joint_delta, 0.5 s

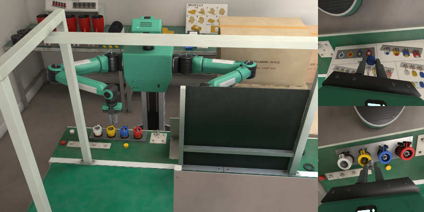R joints 102 46 -102 123 -85 82 -104, 468 -171 129, 1 0 -100, -1 100 0, 20. L joints 101 82 -99 132 -95 80 -144, 443 363 134, 21 -6 -98, 25 97 0, 28. Torso joints 487. Base. Camera 1988 273 1293, -82 -9 -56, -10 100 -2

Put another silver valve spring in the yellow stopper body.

R498539490510487500477480 L500499500500500501500472 B500500500
